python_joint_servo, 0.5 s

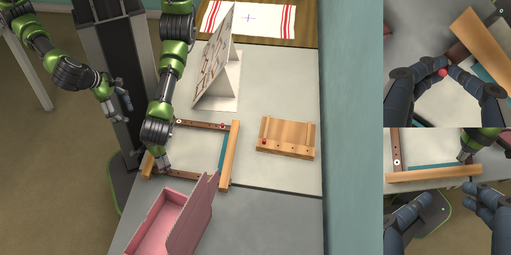R joints -20 -37 125 44 -90 42, 235 -51 189, 34 36 -87, 82 -57 8, 40, tips 0 -29 145, 12 28 147, -12 28 146. L joints -32 6 69 19 -102 40, 379 11 42, 13 5 -99, -98 -13 -13, 0, tips 0 8 144, 12 -7 146, -12 -10 147. Torso joints 821. Base. Camera 1054 -60 1008, -63 17 -76, 34 94 -6
right.servo_j([-0.341, -0.646, 2.176, 0.772, -1.574, 0.726])
right.gripper.move(0.040)
right.move_thumb(0.000, -0.029, 0.145)
right.move_index(0.012, 0.028, 0.147)
right.move_middle(-0.012, 0.028, 0.146)
left.servo_j([-0.556, 0.108, 1.213, 0.337, -1.778, 0.697])
left.gripper.move(0.000)
left.move_thumb(0.000, 0.008, 0.144)
left.move_index(0.012, -0.007, 0.146)
left.move_middle(-0.012, -0.010, 0.147)
torso.move(0.821)
base.move(0.000, 0.000, 0.000)

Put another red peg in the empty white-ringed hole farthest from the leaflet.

right.servo_j([-0.340, -0.644, 2.176, 0.772, -1.576, 0.726])
left.servo_j([-0.554, 0.124, 1.154, 0.334, -1.740, 0.681])
left.gripper.move(0.005)
left.move_thumb(0.000, 0.013, 0.145)
left.move_index(0.012, -0.014, 0.146)
left.move_middle(-0.012, -0.013, 0.146)
